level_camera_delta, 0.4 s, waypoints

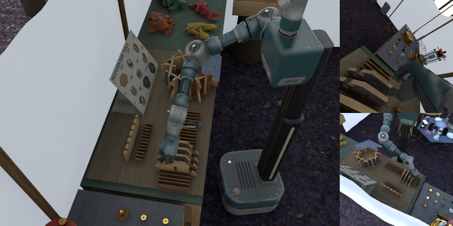R -49 1242 738, -21 98 3, -17 -1 -98, 21, tips 15 28 124, 23 65 125, 6 65 125, -10 40 66, -21 39 60. Base. Camera 2191, -3 78 63, 100 4 0

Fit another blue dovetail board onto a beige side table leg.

R499528501499501500499t500500500i500500500m500500500r500500499l500500500 B500500500
